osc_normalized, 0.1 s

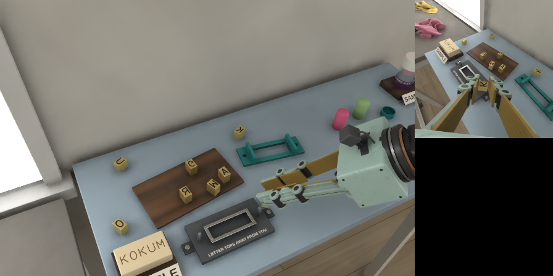R 659 347 104, 48 53 -70, 70 -71 -5, 25. Camera 336 671 717, 60 -32 -73, -45 -89 3

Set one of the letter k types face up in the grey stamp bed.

[0.006, 0.035, 0.000, 0.000, -0.024, 0.145, 0.83]
